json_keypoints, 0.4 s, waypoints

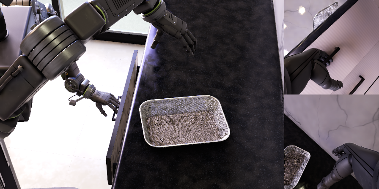R 508 -34 659, -1 0 -100, 98 -17 -1, 81, tips 13 -10 103, 18 89 104, 3 90 105, -11 90 102, -24 88 86. L 328 287 47, 44 -22 -87, -78 39 -49, 56, tips 13 -5 104, 18 -75 105, 3 -72 105, -10 -73 102, -23 -76 91. Base. Camera 371 -892 1362, 5 70 -71, 100 -6 1
{"right": {"points": [508.9, -33.8, 779.3, 458.7, -25.1, 659.6, 557.7, -42.6, 659.0], "thumb": [12.5, -10.4, 103.3], "index": [17.7, 89.0, 104.3], "middle": [3.3, 89.6, 105.3], "ring": [-10.5, 89.9, 102.2], "little": [-23.7, 87.8, 85.8]}, "left": {"points": [275.5, 312.8, 152.0, 298.3, 301.6, 28.7, 357.8, 272.3, 65.9], "thumb": [12.7, -4.9, 104.3], "index": [17.7, -75.0, 104.7], "middle": [3.4, -72.1, 105.3], "ring": [-10.5, -73.3, 102.4], "little": [-22.9, -75.9, 91.4]}, "base": [0.0, 0.0, 0.000]}

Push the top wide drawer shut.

{"right": {"points": [509.3, -33.4, 779.2, 459.0, -24.6, 659.5, 558.0, -42.2, 658.9]}, "left": {"points": [326.0, 301.6, 151.9, 349.0, 290.6, 28.6, 408.4, 261.2, 65.7], "thumb": [12.3, -4.7, 105.0], "index": [17.8, -66.9, 105.5], "middle": [2.5, -79.0, 104.6], "ring": [-11.1, -75.9, 102.1], "little": [-22.9, -76.0, 91.7]}}
